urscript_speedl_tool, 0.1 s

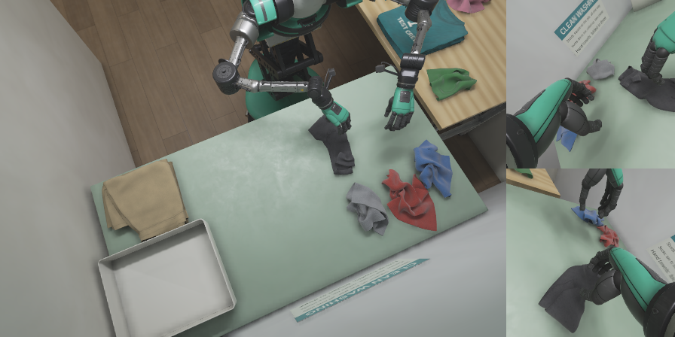R 310 1110 521, 9 99 -5, 85 -10 -51, 44, tips 15 18 124, 21 76 125, 4 77 125, -13 77 122, -28 79 109. L 491 1055 504, -3 98 -20, 11 20 97, 45, tips 15 -17 125, 21 -77 125, 4 -76 125, -12 -77 122, -28 -79 110. Base. Camera 1206, -2 96 29, 100 2 0

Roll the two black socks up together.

speedl(in_tool([0.022, -0.049, 0.007, 0.00, -0.01, 0.13]), a=5) # right
rq_move(99) # right
set_thumb([0.000, -0.015, 0.000]) # right
set_index([0.000, 0.015, 0.000]) # right
set_middle([0.000, 0.011, 0.000]) # right
set_ring([0.000, 0.015, 0.000]) # right
set_little([0.000, 0.000, 0.000]) # right
speedl(in_tool([0.091, -0.051, 0.077, -0.05, 0.10, 0.56]), a=5) # left
rq_move(194) # left
set_thumb([0.000, -0.036, 0.000]) # left
set_index([0.000, 0.037, 0.000]) # left
set_middle([0.000, 0.040, 0.000]) # left
set_ring([0.000, 0.042, 0.000]) # left
set_little([0.000, 0.034, 0.000]) # left
set_base([0.000, 0.000, 0.00])
